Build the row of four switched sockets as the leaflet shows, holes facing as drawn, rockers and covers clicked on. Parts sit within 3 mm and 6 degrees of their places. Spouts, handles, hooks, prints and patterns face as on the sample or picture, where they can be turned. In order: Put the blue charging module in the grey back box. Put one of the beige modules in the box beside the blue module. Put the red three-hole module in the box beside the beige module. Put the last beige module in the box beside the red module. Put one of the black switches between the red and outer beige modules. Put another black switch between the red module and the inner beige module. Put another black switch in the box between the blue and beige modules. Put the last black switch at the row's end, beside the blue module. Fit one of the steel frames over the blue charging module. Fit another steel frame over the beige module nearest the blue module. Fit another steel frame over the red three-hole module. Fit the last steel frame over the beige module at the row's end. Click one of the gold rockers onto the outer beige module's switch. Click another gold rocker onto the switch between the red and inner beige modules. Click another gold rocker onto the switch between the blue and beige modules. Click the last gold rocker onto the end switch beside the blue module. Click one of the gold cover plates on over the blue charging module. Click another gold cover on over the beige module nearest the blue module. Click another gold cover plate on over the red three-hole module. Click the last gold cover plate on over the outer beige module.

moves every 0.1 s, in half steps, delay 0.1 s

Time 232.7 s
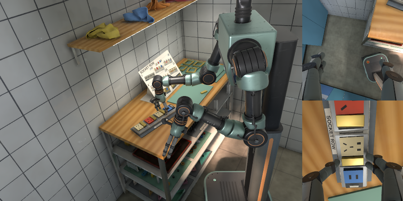C534 R485739569500600500437500577062t500460645i512539647m488539647e564675559 L498698444471596503545511589126t500575645i512426647m488426647e586678429

Rt500505500i500495499m500495499
hold
Rt500505500i500495500m500495500
Rt500504500i500497500m500497500
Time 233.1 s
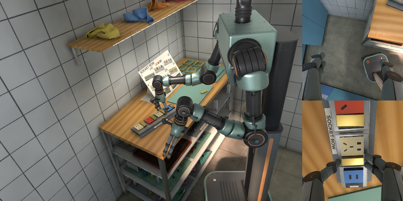C534 R485739569500600500437500577054t500464645i512536646m488535646e564675559 L499698444471596503545511589126t500575645i512426647m488426647e586678429

Rt500518496i500487498m500487498
Rt500528491i500478495m500478495
Rt500528491
Rt500523493i500481496m500482496
R500496500t500517496i500486497m500487497
R500492500t500512497i500490498m500490498
Rt500509498i500492499m500493499
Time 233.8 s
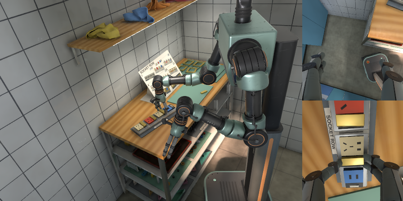C534 R485739569500600500437500578048t500467645i512533646m488532646e564675559 L499698444471596503545511589126t500575645i512426647m488426647e586678429

Rt500507499i500494499m500494499
Rt500507499i500495499m500495499
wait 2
Rt500504500i500497500m500497500
R502494499t500499500i500499500m500499500
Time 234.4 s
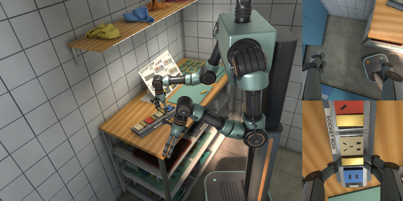C534 R485739569500600500437500578050t500466645i512533647m488533646e564675559 L498698444471596503545511589126t500575645i512426647m488426647e586678429

Rt500499500i500501500m500501500
Rt500497500i500503500m500503500
Rt500497500i500504500m500504500
Rt500494500i500506500m500506500
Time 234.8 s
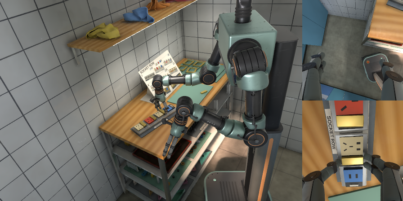C534 R485738569500600500437500578054t500464646i512535647m488535647e564675559 L499698444471596503545511589126t500575645i512426647m488426647e586678429

hold
hold
hold
hold
R502490499
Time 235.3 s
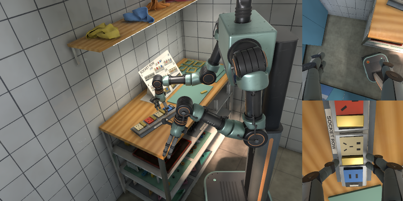C534 R485738569500600500437500577064t500458646i512540647m488540647e564675559 L499698444471596503545511589126t500575645i512426647m488426647e586678429

R502476499
R502464499
R503462501
R503470501
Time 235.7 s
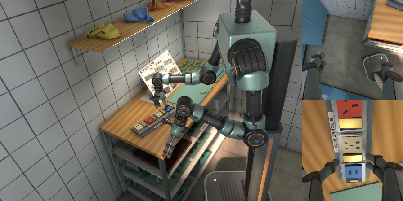C534 R485733569500600500437500577064t500458646i512540647m488540647e564675559 L499698444471596503545511589126t500575645i512426647m488426647e586678429

R502484499
R502494499
hold
hold
B498498501
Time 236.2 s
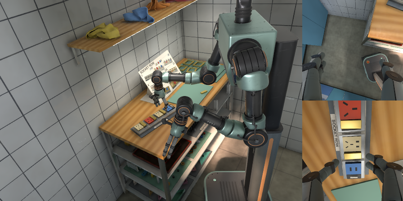C534 R485730569500600500437500578064t500458646i512540647m488540647e564675559 L499698444471596503545511589126t500575645i512426647m488426647e586678429

B493492505
B486483511
B478473516
B472465521
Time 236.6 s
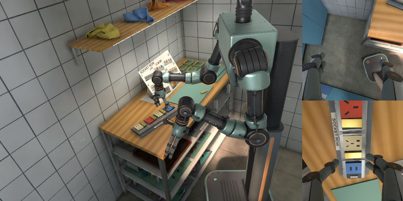C534 R486731569501600501436500577064t500458646i512540647m488540647e566675562 L501699444471596503544510589126t500575645i512426647m488426647e590678432

B467458525
B463453528
B459449531
B458447532
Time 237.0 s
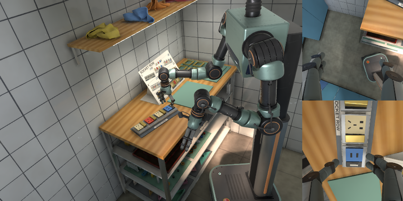C534 R497730577500600500430500572064t500458646i512540647m488540647e577675575 L521698454470595501537511592126t500575645i512426647m488426647e609678447

B459447532
B461450531
B463453529
B466457526
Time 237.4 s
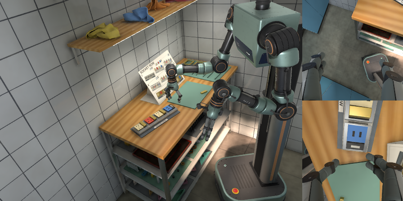C534 R510730588500600500424500565064t500458646i512540647m488540647e589675592 L545698467470595498528511595126t500575645i512426647m488426647e633678468

B472465522
B477472518
B484480512
R500498496500500500500 B491489507
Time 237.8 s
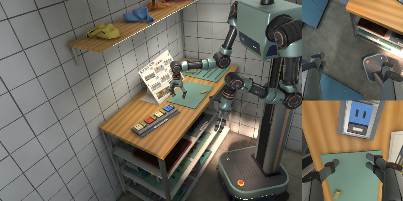C534 R518731596500600500420500560064t500458646i512540647m488540647e596675606 L561698478470595496522511597126t500575645i512426647m488426647e649678485

hold
R499500496
hold
hold
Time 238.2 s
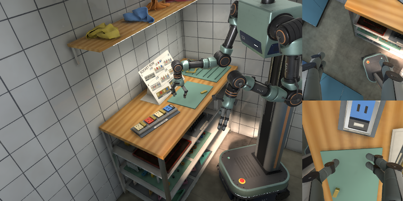C534 R519731597500600500419500559064t500458646i512540647m488540647e597675608 L564698480471595495521511597126t500575645i512426647m488426647e652678488

hold
hold
hold
hold
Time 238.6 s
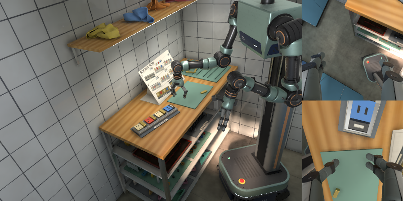C534 R519731597500600500419500559064t500458646i512540647m488540647e598675608 L564698479471595496521511597126t500575645i512426647m488426647e652678488

hold
R513498506500498500500
R530498516500492500500
R553498530500476500500
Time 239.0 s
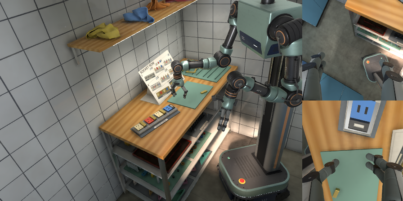C534 R519731597500600500419500558064t500458646i512540647m488540647e598675609 L564698479471596496521511597126t500575645i512426647m488426647e652678488

R573498542500460500500
R587500549500446500500
R592500552500438500500
R592500552500436500500
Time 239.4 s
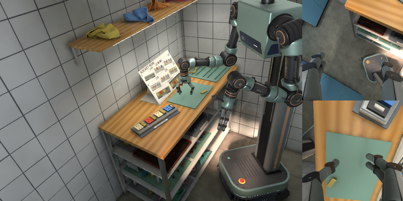C534 R533731605500600500406500534064t500458646i512540647m488540647e612678617 L564698480471596496521511597126t500575645i512426647m488426647e652678488

R592500553499436498500
R594502553499434498500
R590506552500436500500
R581516545500446500500
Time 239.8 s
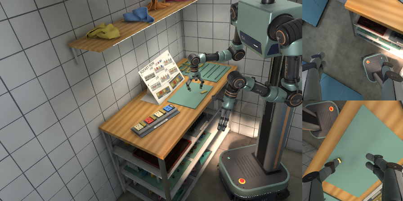C534 R553731616500600500401500488064t500458646i512540647m488540647e630676634 L564698479471596496521511597126t500575645i512426647m488426647e652678488

R566526536500458500500
R544528523500474500500
R522526513500488500500
R508518503
